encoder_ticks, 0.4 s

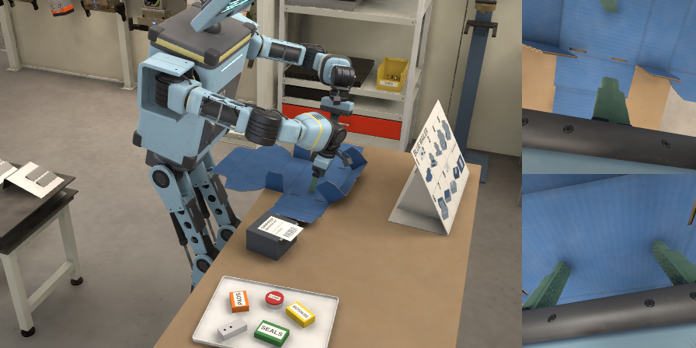R joints 97 10 -107 74 -81 76 61, 461 -36 17, -21 0 -98, 1 -100 0, 110. L joints 81 40 -68 103 84 -88 -34, 456 145 125, -5 -26 -96, -100 7 3, 0. Torso joints 487. Base. Camera 961 -1820 1148, -32 80 -51, 93 37 0
3149,2167,831,2886,1126,2912,2740,110,2973,2501,1272,3221,3006,1041,1656,0,487,0,0,2048

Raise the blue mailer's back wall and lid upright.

3140,2163,827,2877,1123,2906,2736,110,2882,2606,1264,3478,2985,1064,1794,0,487,0,0,2048
